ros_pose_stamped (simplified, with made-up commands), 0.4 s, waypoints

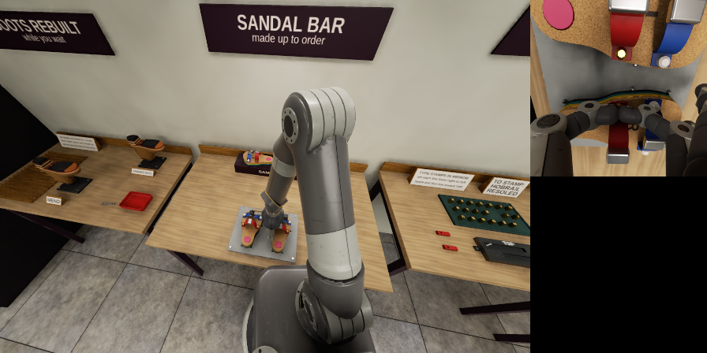R 387 116 875, 1 0 -100, 98 -18 1, 0, tips 0 -11 153, 30 110 168, 0 8 154, -30 108 169. Base. Camera 14 155 1703, 65 -1 -76, -1 -100 0
pose: {position: {x: 0.3873, y: 0.1162, z: 0.8749}, orientation: {x: 0.769, y: 0.639, z: 0.005, w: 0.001}}
gripper: {position: 0.0000}
thumb: {thumb_x: 0.0000, thumb_y: -0.0114, thumb_z: 0.1525}
index: {index_x: 0.0303, index_y: 0.1102, index_z: 0.1681}
middle: {middle_x: 0.0000, middle_y: 0.0081, middle_z: 0.1545}
ring: {ring_x: -0.0303, ring_y: 0.1084, ring_z: 0.1689}
base: {forward: 0.0000, left: 0.0000, turn_left: 0.000}

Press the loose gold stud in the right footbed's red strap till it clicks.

pose: {position: {x: 0.3863, y: 0.1153, z: 0.8648}, orientation: {x: 0.769, y: 0.639, z: 0.002, w: -0.001}}
thumb: {thumb_x: 0.0000, thumb_y: -0.0098, thumb_z: 0.1564}
index: {index_x: 0.0303, index_y: 0.1066, index_z: 0.1699}
middle: {middle_x: 0.0000, middle_y: 0.0037, middle_z: 0.1576}
ring: {ring_x: -0.0303, ring_y: 0.1058, ring_z: 0.1706}
base: {forward: 0.0002, left: 0.0000, turn_left: 0.000}
